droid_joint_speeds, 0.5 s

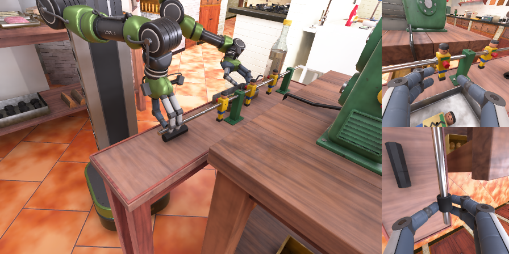R joints -25 18 76 5 -108 16, 561 -1 117, 42 8 -91, 89 15 42, 17, tips 0 -18 144, 12 17 146, -12 14 145. L joints 64 1 70 64 -112 -15, 425 419 113, 91 -24 -34, -26 -97 0, 43, tips 0 31 145, 12 -29 147, -12 -29 147. Torso joints 830. Base. Camera 983 -238 466, -65 48 -58, 55 83 6

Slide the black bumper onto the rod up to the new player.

[-0.14, 0.07, -0.11, 0.01, 0.03, 0.13, 0.99, 0.000, 0.011, -0.006, 0.000, -0.009, -0.006, 0.000, -0.007, -0.002, 0.00, 0.01, -0.02, 0.00, 0.00, -0.01, 0.66, 0.000, 0.000, 0.000, 0.000, 0.000, 0.000, 0.000, 0.000, 0.000, 0.000, 0.000, -0.001, -0.004]
